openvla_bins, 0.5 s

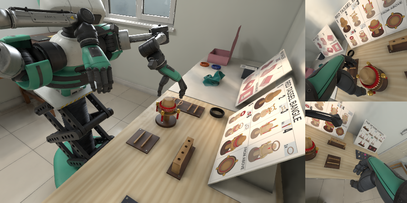R -167 -53 575, -6 84 55, 56 48 -67, 23, tips 15 28 125, 21 66 125, 4 66 125, -13 67 122, -28 68 109. L 79 -31 729, -6 81 58, -100 -7 0, 80, tips 15 1 125, 21 -94 125, 4 -94 126, -13 -95 121, -28 -99 105. Base. Camera 503, 6 -84 -55

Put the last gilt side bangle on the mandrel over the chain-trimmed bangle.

128 128 128 128 128 128 62 128 128 128 128 128 128 128 128 128 128 128 128 128 128 128 154 121 196 119 180 162 176 128 123 128 128 132 128 128 129 128 128 128 128 128 129 129 128 128 128
